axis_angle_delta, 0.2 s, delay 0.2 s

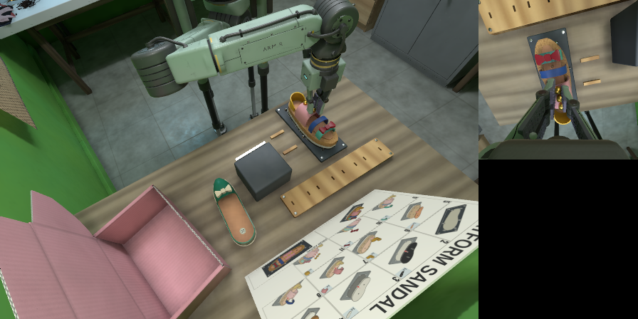R 553 159 913, 4 0 -100, 6 -100 0, 10. Base. Camera 945 -100 1441, -48 2 -88, 24 96 -11

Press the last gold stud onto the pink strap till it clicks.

position: 0.0 0.0 -1.2; rotation: 0.44 -0.90 0.06 0.1; gripper: 0.0
base: 0.0 0.0 0.0
